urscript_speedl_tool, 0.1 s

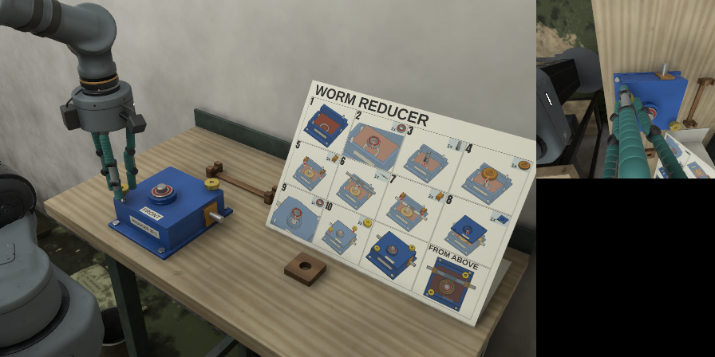R -288 533 809, 0 100 -1, -5 1 100, 28. Camera 629, 0 54 84, 100 1 0

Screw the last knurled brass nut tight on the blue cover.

speedl(in_tool([0.000, -0.001, 0.028, 0.00, 0.00, 0.00]), a=5)
rq_move(220)
